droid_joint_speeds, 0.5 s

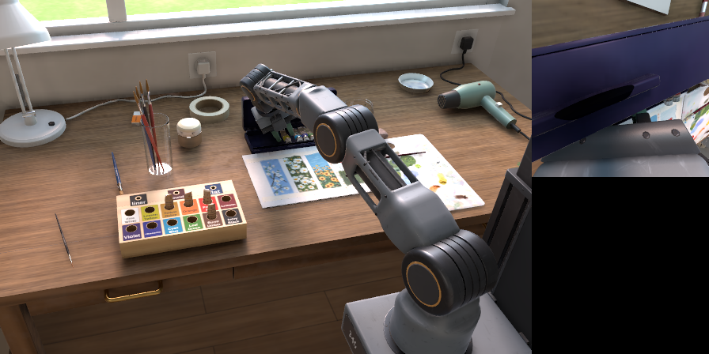R joints 75 66 39 -28 73 21, 141 -650 26, -41 -19 -89, -91 3 42, 27. Torso joints 331. Base. Camera 525 496 794, -23 -76 -61, -96 27 3

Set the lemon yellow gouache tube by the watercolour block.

[0.19, -0.18, 0.26, 0.63, -0.34, -0.27, 0.71, 0.000, 0.000, 0.000, 0.000]
